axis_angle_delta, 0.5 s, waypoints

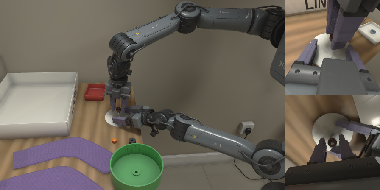R 643 -233 54, 0 -1 -100, -93 37 -1, 34. L 633 -222 25, 70 -63 -34, -67 -74 0, 75. Base. Camera 716 547 649, -18 -81 -56, -98 18 5

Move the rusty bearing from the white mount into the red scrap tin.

right position: -0.2 0.1 -0.1; rotation: 0.89 0.46 -0.03 0.5; gripper: 0.3
left position: -0.4 0.4 -1.7; rotation: 0.67 0.74 0.04 2.4; gripper: 7.4
base: 0.0 0.0 0.0
